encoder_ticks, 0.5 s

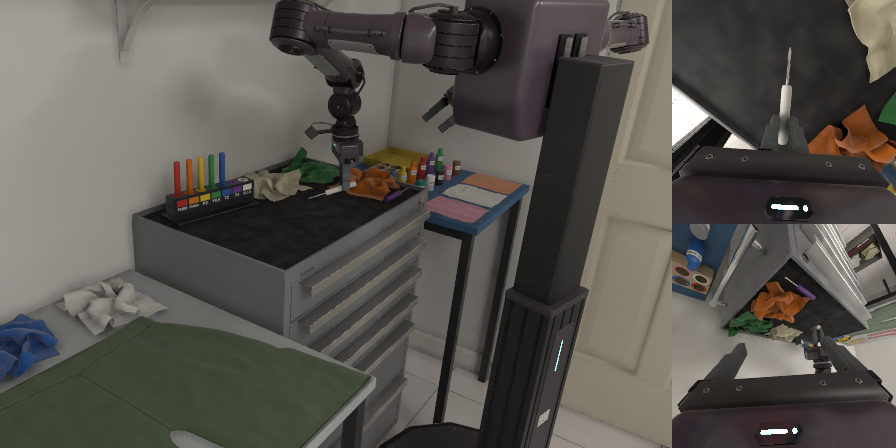R joints 66 94 -85 133 -31 10 64, 404 -190 1158, 35 66 -67, -88 47 0, 110. L joints 92 34 -116 104 -63 -1 38, 426 122 1025, -4 -6 -100, 86 -50 0, 13. Torso joints 928. Base. Camera -652 1168 1545, 67 -64 -39, -67 -74 7
2802,3120,1077,3556,1693,2162,2781,110,3094,2438,730,3233,1333,2036,2482,13,928,0,0,2048

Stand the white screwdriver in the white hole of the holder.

2803,3120,1078,3556,1692,2163,2782,110,3079,2555,764,3236,1381,2081,2598,0,927,0,0,2048
